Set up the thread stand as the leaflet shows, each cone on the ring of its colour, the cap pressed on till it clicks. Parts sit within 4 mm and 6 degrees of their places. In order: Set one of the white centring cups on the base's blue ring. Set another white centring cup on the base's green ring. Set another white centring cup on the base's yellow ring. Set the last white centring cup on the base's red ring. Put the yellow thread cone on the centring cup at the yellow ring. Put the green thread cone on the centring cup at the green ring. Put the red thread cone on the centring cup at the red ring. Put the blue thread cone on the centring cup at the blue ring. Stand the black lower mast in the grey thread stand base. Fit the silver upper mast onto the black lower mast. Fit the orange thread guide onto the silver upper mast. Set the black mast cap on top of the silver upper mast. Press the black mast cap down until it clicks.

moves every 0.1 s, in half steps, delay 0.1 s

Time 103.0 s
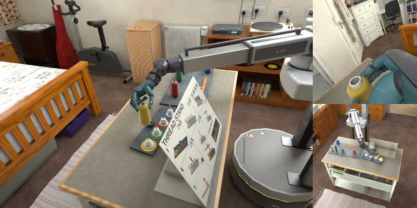C536 R476631422513550414401499485038t515521622i523573623m506573623r492529564l483531556e521608475

R506500453498498501500
R506500455
R505500464500498500500
R504502476
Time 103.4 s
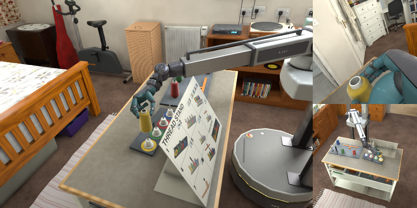C536 R477632411514549414401498483038t515521622i523573623m506573623r492529564l483531556e522609466

R503506489
R501514498
R499528502
R499542502
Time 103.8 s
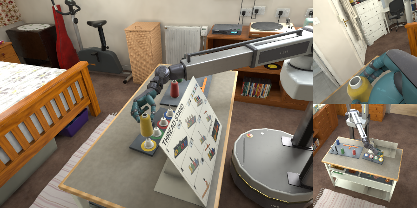C536 R478634407514550414402498482038t515521622i523573623m506573623r492529564l483531556e522612463

R499550502
R501550502
R501544504
R499534502
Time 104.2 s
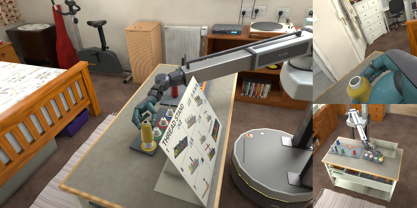C536 R478644407515550414402498482038t515521622i523573623m506573623r492529564l483531556e521619463

R499526502
R501518502t501515497i499495500m500488497
Rt500505499i500498500m500496499
Rt500499500i500501500m500501500r500500501
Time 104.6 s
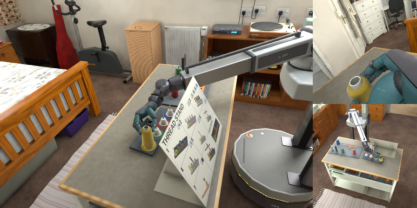C536 R478651407514550414402498482038t515521622i523573623m506573623r492529564l483531556e521625463

Rr500500501
Ri500501500m500501500r500500499
Rt500499500i500501500m500501500r500500499
Rt500497500i500503500m500503500
Rt500494500i500506500m500507499r500500503l500499503
Rt500495500i500505500m500506499r499501507l499500505
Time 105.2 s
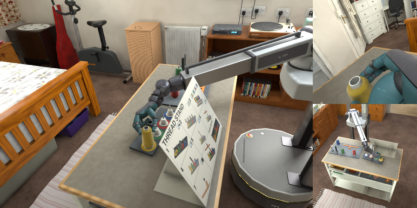C536 R478651407514550414402498482045t515517622i523576623m507577623r493529565l483531557e521625463

Rt500498500m500503500r499501505l499501510
Rr499500503
Ri500501500r499501507
Rr500500505
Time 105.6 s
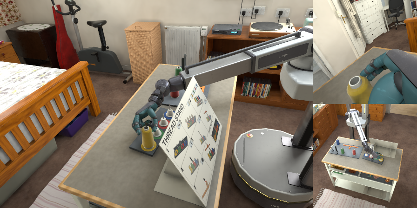C536 R478651407514550414402498482052t515514622i523580623m507581623r492530572l482532565e521625463

Rr500501503l500501502
Rr500501502l500501504
R500498506
R496488522
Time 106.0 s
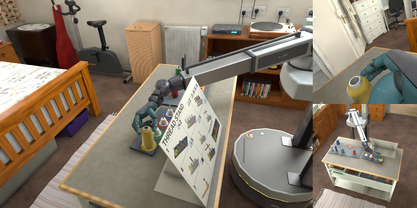C536 R478651407514550414402498482052t515514622i523581623m507581623r491531577l482532569e521625463

R493476543t500498500i500502500m500502499
R496464563500504500500t500497500
R503458574502510499500i500502500m500502500
R519460576502522499500
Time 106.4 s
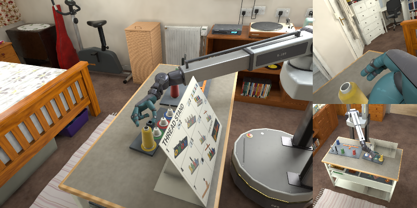C536 R477644419511550414401499486056t515512622i524583623m507583623r491531578l482533570e523619473

R533464574504532501500
R540468572504536501500
R542472570504536499500
R542480570504536499500
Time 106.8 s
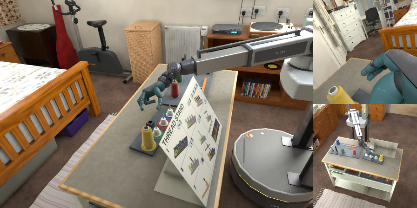C536 R484637435490553416401499511057t515512622i524583623m507584623r491531578l482533570e542611480

R542486571504538499500
R541492574503538497500
R541496574503538497500
R541500574505538496500
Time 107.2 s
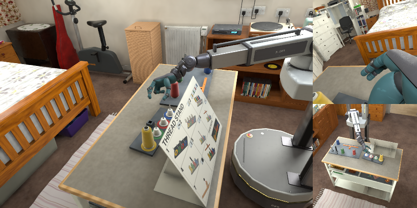C536 R492635451467555423408499539057t515512622i524583623m507584623r491531578l482533570e560608484

R543502573505536496500
R542500571503536497500
R542500571503538497500
R540502572505538496500
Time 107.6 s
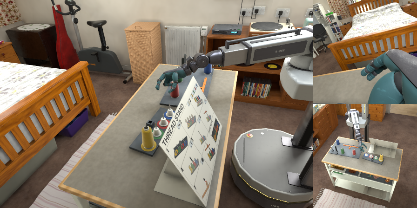C536 R500635465451558434420500559057t515512622i524583623m507584623r491531578l482533570e571607487

R540502572505538496500
R538500572503538495500
R538500572503538495500
R538500572503538495500
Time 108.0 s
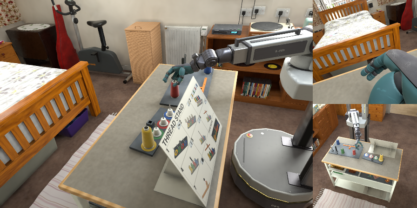C536 R509635483436561454442500581057t515512622i524583623m507584623r491531578l482533570e584605489

R538500572503538495500
R538500572503538495500
R538500572501538496500
R536502573501538496500
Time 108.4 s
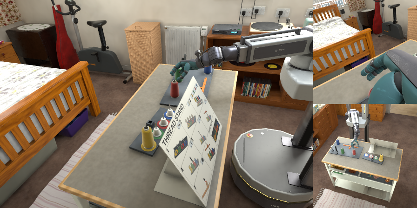C536 R517634497428563471463500593057t515512622i524583623m507584623r491531578l482533570e589604490

R536502573503540495500
R536502573502540493500
R536504573500538494500
R536508573500538494500
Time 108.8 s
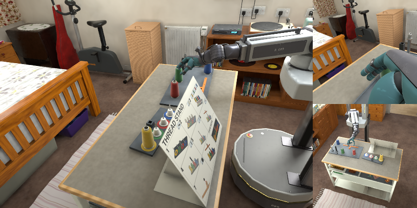C536 R525634514425566493491500600057t515511622i524583623m507584623r491531578l482533570e592603492

R536512571500538494500
R534516572500538494500
R534518572500538494500
R530520566499536496500
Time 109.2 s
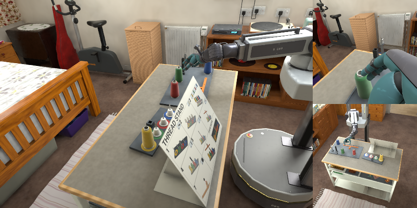C536 R534637531429569515521500598057t515511622i524583623m507584623r491531578l482533570e591604497

R526518557499532496500
R520514544499526496500
R512510530499518496500
R506506515
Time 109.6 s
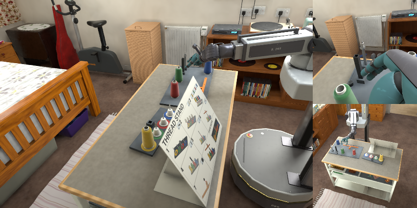C536 R539640541434570527538500592057t515511622i524583623m507584623r491531578l482533570e589606501

R502504506
hold
hold
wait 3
R497502503
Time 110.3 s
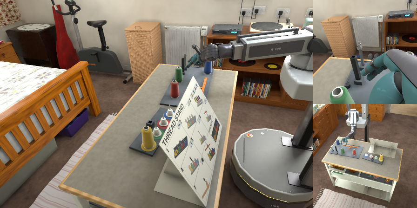C536 R539641542435571528540500592057t515511622i524583623m507584623r491531578l482533570e588606502

hold
hold
hold
R483514507
R464528512
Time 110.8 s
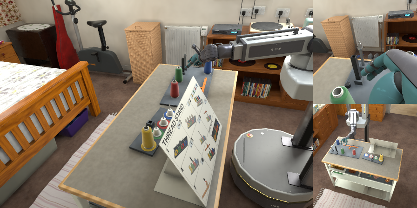C536 R539641542435571528540500592057t515511622i524583623m507584623r491531578l482533570e588606502

R454536515
R455534516
R465530516
R474524511
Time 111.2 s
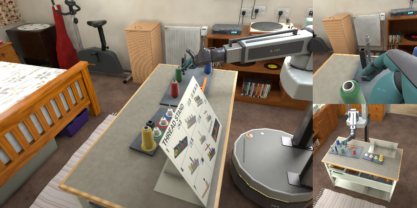C536 R529649545435571528540500592057t515511622i524583623m507584623r491531578l482533570e577613504

R480520510500500500500
R484518509
R491510505
R497502503
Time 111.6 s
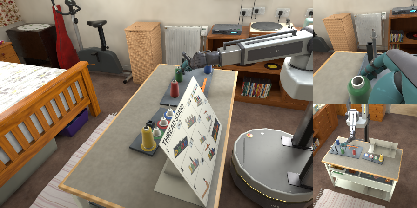C536 R525653546435571529540500592057t515511622i524583623m507584623r491531578l482533570e574616505

Rt500501500i500499500m500498500
Rt500504500i500496500m500494500
Rt500508500i500492500m500491500
Rt500510500i500490500m500494500
Rt500509500i500496500m500494500
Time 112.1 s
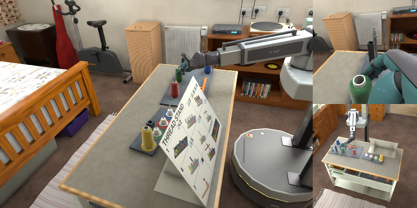C536 R525653546435571528540500592046t515516622i524578623m507577623r491531578l482533570e574616505

Ri500496500m500495500
Rt500498500i500496500m500497499
Rt500506498i499491499m499493498r500499496l501499498
Rt501516495i499489498m499490496l501499496
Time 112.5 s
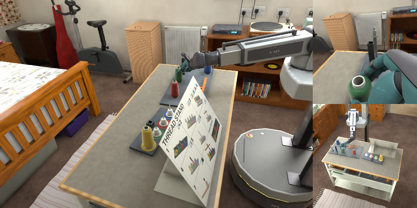C536 R525653546435571528540500592041t515519622i524575623m507575624r491531578l482533570e574616505

Rt501519495m499491497r500499496l502499496
Rt502522494i499488498m500489497r500499496l502500496
R499490502r500499496l502500496
R501478502r500499496l501499496
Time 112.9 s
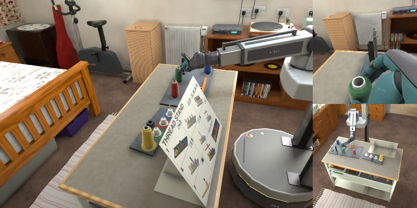C536 R525653546435571528540500592038t515519622i524572623m506572622r492530574l483532565e573616505

R501466502r500499496l500499496
R501458502r500499496l500499496
R499458502
R499468502r500499496l500500497
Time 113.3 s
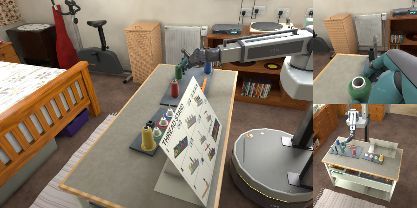C536 R525645546435571528540500592038t515519622i524571623m506572622r492529569l483530559e574609505

R499482502r500500496
R501494502
hold
Rr500500497
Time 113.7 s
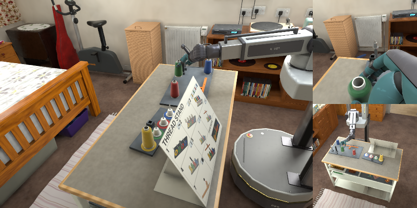C536 R525642546435571528540500592038t515519622i524571623m506572623r492528566l483531557e574607505

R496500501500498500500
R481498493500490500500
R466496482500482500500
R451496472500474500500
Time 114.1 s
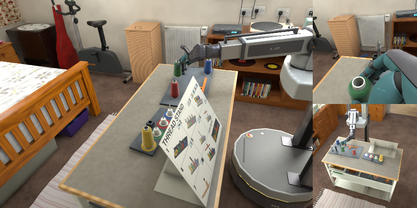C536 R523641545434571525536500593038t515519622i524571623m506572623r492528565l483531556e573607505

R443494466500468500500
R441492460501464502500
R446492453501462502500
R451490449500462500500
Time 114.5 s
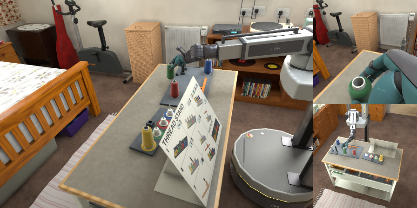C536 R510640536430571509512499599038t515519622i524571623m506572623r492528565l483531556e570606504

R456490446498462501500
R461490440498462501500
R466490437498462501500
R470490434501462502500
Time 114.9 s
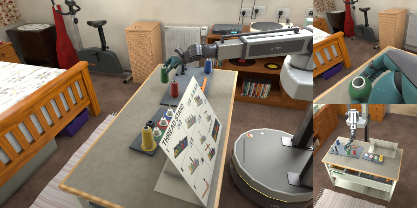C536 R500639520431571487481500598038t515519622i524571623m506572623r492528565l483531556e568604501

R471490431501462502500
R472490429498464501500
R472490429498464501500
R472490429500462500500
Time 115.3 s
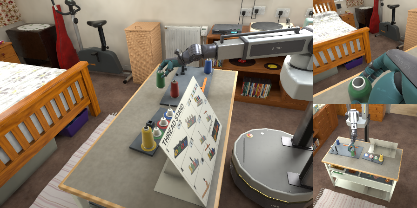C536 R495637506436571471459500591038t515519622i524571623m506572623r492528565l483531556e566603498

R473490431500462500500
R471490431498462501500
R470490429498462501500
R470488429498462501500
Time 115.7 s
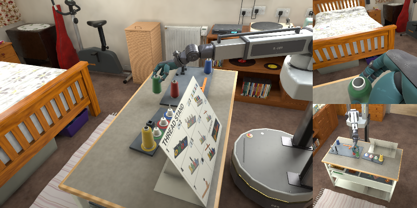C536 R488635487448571453433500574038t515519622i524571623m506572623r492528565l483531556e560601494

R470488429498462501500
R472490429500462500500
R472490429500462500500
R476490428498462501500
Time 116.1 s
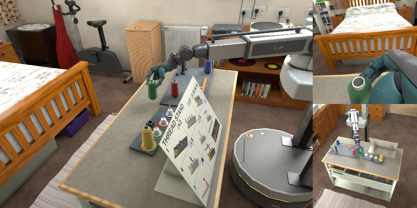C536 R483633473461572442417500555038t515519622i524571623m506572623r492528565l483531556e554600492

R483490428498462501500
R489490428498462501500
R497490428500462500500
R505490426500462500500
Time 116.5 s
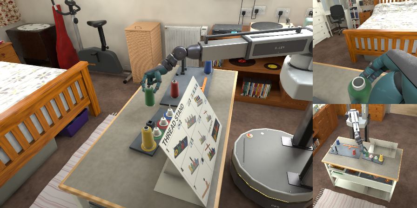C536 R481632456479571433405500530038t515519622i524571623m506572623r492528565l483531556e544598488

R509492427498464501500
R513492434498466501500
R517492441498470501500t501522494m500490498r500501498
R515492457498476499500
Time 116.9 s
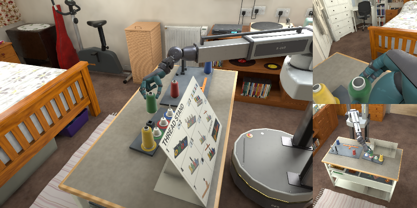C536 R483630441496572430400500505038t515519622i524571623m506572623r492528565l483531556e538597482

R511496472499484498500
R505498488500492500500
R501498498
hold
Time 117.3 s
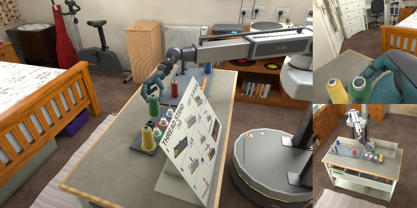C536 R486630435504571430400500495038t514519622i524571623m507572623r492529564l483531556e536597479

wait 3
R501498504
Rt503522494
R501498502
hold
